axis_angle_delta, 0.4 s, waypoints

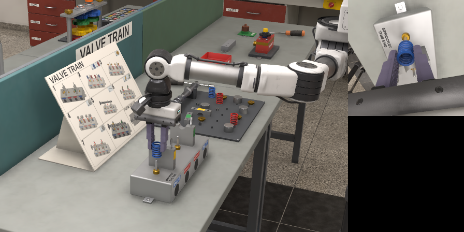R 631 470 1002, 0 -1 -100, 100 -3 0, 24. Base. Camera 146 1753 1671, 30 -87 -39, -94 -34 3

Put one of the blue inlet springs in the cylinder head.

position: 0.0 0.0 -3.5; rotation: 0.02 0.99 0.10 0.5; gripper: 0.0
base: 0.0 0.0 0.0
